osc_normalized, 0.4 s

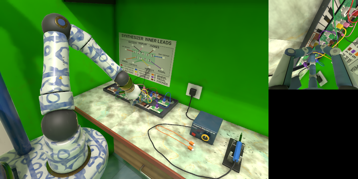R 533 97 938, 62 10 -78, 77 10 63, 14, tips 0 -12 143, 15 6 145, -15 6 145. Base. Camera -34 -445 1427, 61 63 -47, 73 -68 3

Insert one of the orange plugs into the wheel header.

[-0.024, -0.053, 0.302, -0.160, 0.074, 0.145, 0.67, 0.000, -0.030, 0.016, 0.004, 0.007, 0.006, -0.005, 0.013, 0.009, 0.000, 0.000, 0.000]
